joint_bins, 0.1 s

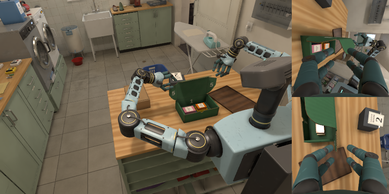R joints 110 42 -94 74 -66 81 -143, 589 -178 1118, 19 37 -91, 98 -8 17, 31, tips 19 -24 131, 19 23 131, -19 24 131, -19 -24 131. L joints 101 58 -92 84 -30 65 -65, 550 153 1147, 12 -89 -45, 7 -44 89, 32, tips 18 24 131, 19 -24 131, -19 -24 131, -19 24 131. Torso joints 683. Base. Camera -305 473 1756, 78 -14 -62, -24 -97 -8

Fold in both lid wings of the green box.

128 128 128 128 128 128 128 71 128 128 128 128 128 128 128 128 128 128 128 128 130 117 130 114 118 144 105 74 128 128 128 128 128 128 128 128 128 128 128 128 128 128 128 128
